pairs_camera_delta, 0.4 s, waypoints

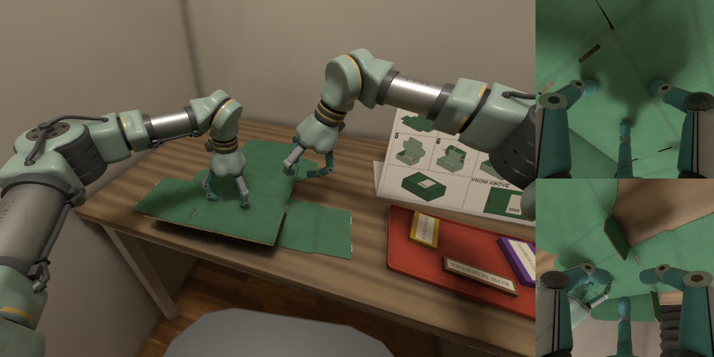R 74 -20 564, -31 68 66, 22 73 -65, 42, tips 0 -29 133, 26 15 133, -25 14 133. L -101 44 640, 0 78 62, 32 -59 74, 81, tips 0 48 147, 42 -25 147, -42 -24 146. Base. Head 8 38. Camera 1251, 0 -78 -62

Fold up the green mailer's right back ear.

R: position x=+81 y=+74 z=-21 rotation rx=-1.5 ry=+2.6 rz=-3.2 grip=-1 thumb thumb_x=+0 thumb_y=+0 thumb_z=+0 index index_x=+0 index_y=+0 index_z=+0 middle middle_x=+0 middle_y=+0 middle_z=+0 | L: position x=+0 y=+13 z=+10 rotation rx=+0.4 ry=+0.1 rz=-0.2 grip=-2 thumb thumb_x=+0 thumb_y=+1 thumb_z=+0 index index_x=-5 index_y=+1 index_z=+1 middle middle_x=-1 middle_y=-1 middle_z=+1 | head pan=+0.1 tilt=+0.0
